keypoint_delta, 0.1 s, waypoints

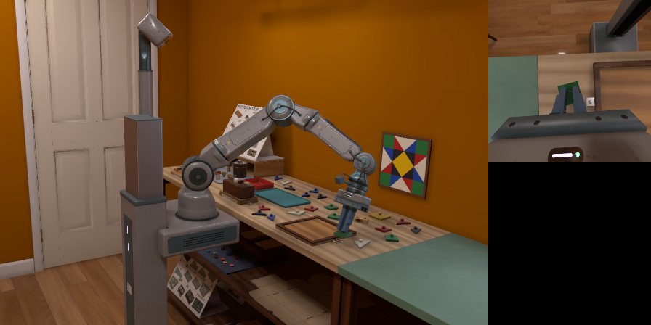R 341 529 1471, -32 92 -23, -58 0 81, 12. Base. Camera 604, 1 21 98, 100 -2 0

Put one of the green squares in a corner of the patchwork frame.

R478489516488500514504500496 B500500500
